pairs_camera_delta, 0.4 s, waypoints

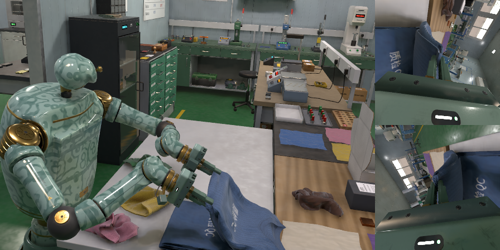R 65 242 1144, 87 49 -2, -44 81 39, 6. L 107 176 1342, 87 50 -4, 45 -81 -37, 7. Base. Camera 1599, 5 -94 -34

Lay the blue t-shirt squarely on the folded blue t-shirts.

R: position x=-85 y=+70 z=+43 rotation rx=+2.9 ry=-4.5 rz=+13.5 grip=-1 | L: position x=-86 y=+69 z=+43 rotation rx=+3.2 ry=-4.9 rz=+13.6 grip=-2 | base forward=+0 left=+0 turn_left=+0.0
